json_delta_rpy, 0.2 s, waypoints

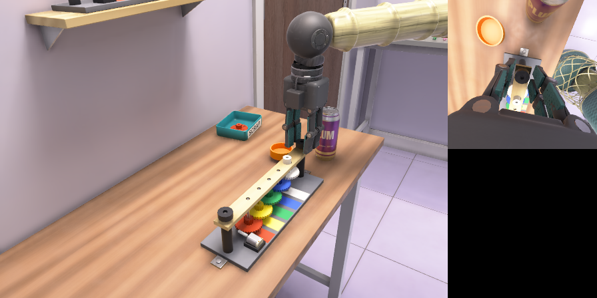R 681 -126 108, 0 0 -100, -100 -5 0, 36. Camera 294 456 488, 65 -57 -50, -69 -72 -6

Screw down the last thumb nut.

{"arm": {"position": {"x": -0.2, "y": 0.6, "z": 0.7}, "rotation": {"roll": 0.0, "pitch": 0.0, "yaw": 25.5}}}
